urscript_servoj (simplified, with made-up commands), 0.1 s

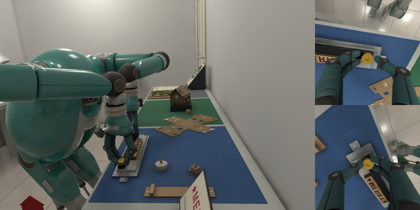R joints 90 92 -67 128 -87 80 74, 403 -290 43, 0 0 -100, -96 26 0, 15, tips 0 -17 145, 12 14 145, -12 17 146. L joints 115 29 -77 109 -90 87 -149, 362 -68 45, 0 0 -100, -27 96 0, 33, tips 0 25 145, 12 -24 147, -12 -25 147. Torso joints 389. Base. Camera 691 -855 379, -27 93 -26, 96 26 -6
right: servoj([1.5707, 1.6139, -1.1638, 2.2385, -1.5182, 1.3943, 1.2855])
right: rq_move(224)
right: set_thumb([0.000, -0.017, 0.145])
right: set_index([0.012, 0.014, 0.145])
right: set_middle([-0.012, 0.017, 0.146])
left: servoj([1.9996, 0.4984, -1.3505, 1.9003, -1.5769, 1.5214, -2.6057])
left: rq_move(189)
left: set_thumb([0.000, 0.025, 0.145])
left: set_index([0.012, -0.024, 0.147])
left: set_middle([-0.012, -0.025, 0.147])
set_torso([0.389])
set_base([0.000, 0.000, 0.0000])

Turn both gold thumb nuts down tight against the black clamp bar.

right: servoj([1.5739, 1.6142, -1.1645, 2.2455, -1.5256, 1.3922, 1.4789])
right: rq_move(254)
right: set_thumb([0.000, 0.009, 0.131])
right: set_index([0.012, -0.007, 0.136])
right: set_middle([-0.012, -0.008, 0.135])
left: servoj([2.0064, 0.5021, -1.3546, 1.9002, -1.5692, 1.5139, -2.0954])
left: rq_move(190)
left: set_middle([-0.012, -0.024, 0.147])
